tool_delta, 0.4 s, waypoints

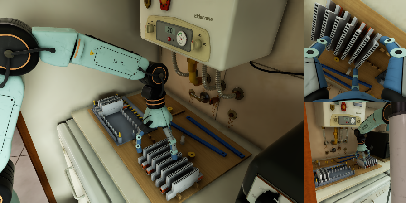R 35 499 515, 13 97 -20, -54 24 81, 128, tips 0 -72 147, 63 37 147, -62 36 147. Base. Camera 580, 1 53 85, 100 -1 0

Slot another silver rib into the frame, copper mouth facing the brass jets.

R501502510t500500500i500500500m500500500 B500500500
